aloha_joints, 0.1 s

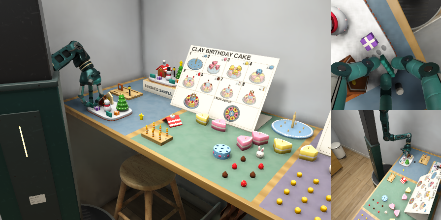R joints 37 -5 107 -39 -99 -105, 245 -205 34, -5 6 -100, 52 85 3, 22, tips 0 -19 153, 16 9 152, -17 10 152. Torso joints 735. Base. Camera -928 -189 498, 87 -27 -41, -30 -95 0
[0.643, -0.094, 1.874, -0.683, -1.733, -1.825, 0.15, 0.000, -0.019, 0.153, 0.016, 0.009, 0.152, -0.017, 0.010, 0.152, 0.735, 0.000, 0.000, 0.000]

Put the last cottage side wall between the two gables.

[0.643, -0.085, 1.961, -0.693, -1.794, -1.903, 0.15, 0.000, -0.020, 0.153, 0.016, 0.010, 0.152, -0.017, 0.010, 0.152, 0.735, 0.000, 0.000, 0.000]
